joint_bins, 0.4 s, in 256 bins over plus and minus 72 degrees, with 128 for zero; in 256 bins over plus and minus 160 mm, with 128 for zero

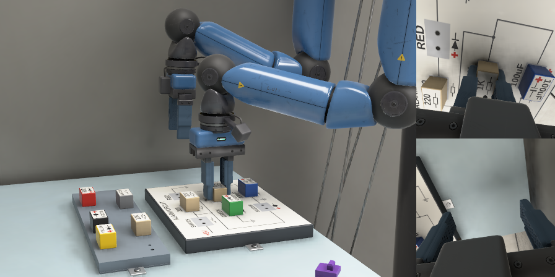R joints -5 -5 122 0 -114 5, 393 -190 919, 5 0 -100, 0 -100 0, 94. L joints -34 -3 105 0 -102 -50, 360 25 839, 0 0 -100, -100 -9 0, 25. Torso joints 733. Camera 632 1140 1197, -22 -95 -22, -97 22 0

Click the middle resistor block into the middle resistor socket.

128 128 128 128 128 128 255 128 128 128 128 128 128 108 128
